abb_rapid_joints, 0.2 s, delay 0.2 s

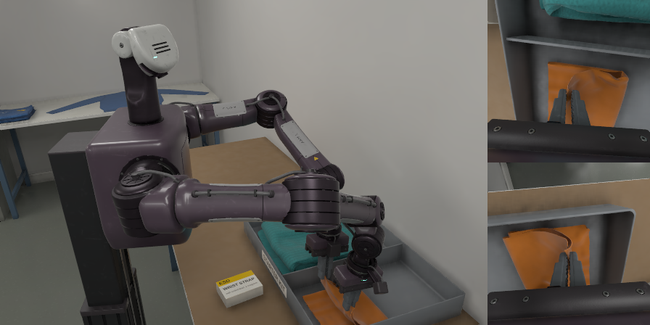R joints 97 19 -126 78 -58 22 47, 517 -113 896, -14 8 -99, -96 -25 11, 3. L joints 96 10 -122 82 -54 16 89, 485 9 897, -8 -13 -99, 96 25 -12, 8. Torso joints 795. Base. Camera 232 -866 1645, 4 91 -40, 100 -7 -5
T_ROB_R: MoveAbsJ [96.9,18.7,-125.6,77.7,-58.3,21.9,46.5], vmax, fine, tool0;
T_ROB_R: g_MoveTo 3.1;
T_ROB_L: MoveAbsJ [96.0,10.5,-122.0,82.4,-54.0,16.3,89.4], vmax, fine, tool0;
T_ROB_L: g_MoveTo 7.6;
Set_torso [794.9];
Set_base [0.0,0.0,0.0];

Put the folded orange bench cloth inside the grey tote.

T_ROB_R: MoveAbsJ [95.4,18.1,-126.1,76.6,-58.4,22.4,46.1], vmax, fine, tool0;
T_ROB_R: g_MoveTo 5.7;
T_ROB_L: MoveAbsJ [94.4,10.2,-122.2,81.8,-53.4,16.3,89.2], vmax, fine, tool0;
T_ROB_L: g_MoveTo 6.1;
